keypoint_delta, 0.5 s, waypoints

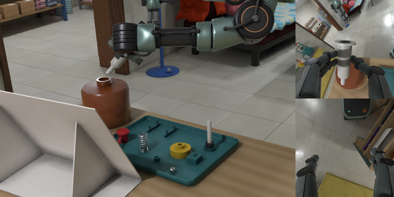R 0 446 1750, 0 100 0, -14 0 -99, 126, tips 0 -75 146, 12 74 147, -12 74 147. L -96 401 1347, -8 42 90, 73 65 -23, 27, tips 0 21 145, 12 -23 146, -12 -23 146. Base. Camera 645, -3 38 92, 100 7 0

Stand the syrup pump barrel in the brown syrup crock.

R500500501 L482512527431406527441446485t500481492i500514495m500514495 B500500499
